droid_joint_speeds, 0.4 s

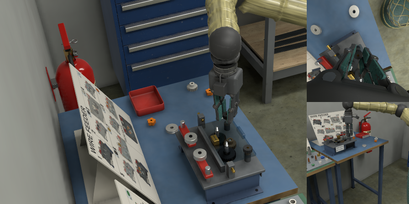R joints 114 46 84 99 -72 -99 -155, 737 -212 140, 0 0 -100, -47 88 0, 21. Torso joints 445. Camera 1401 611 1009, -37 -70 -61, -84 54 -11

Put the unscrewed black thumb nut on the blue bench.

[0.10, 0.05, -0.01, -0.01, 0.07, -0.06, 0.44, 1.00, -0.001]
